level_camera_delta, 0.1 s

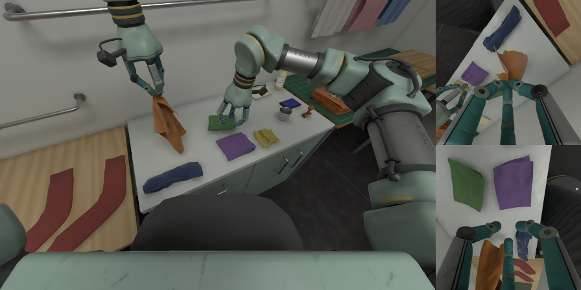R 47 368 410, -17 98 6, -17 3 -98, 30, tips 0 -23 147, 20 12 147, -20 12 147. L -174 229 378, 2 100 0, -99 2 -16, 0, tips 0 11 148, 6 -4 147, -5 -4 148. Base. Head 0 52. Camera 973, 0 79 62, 100 0 0

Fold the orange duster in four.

R505503502501495501500t500500500i500500500m500500500 L504500496499486500516t500479488i478514484m522515483 B500500500
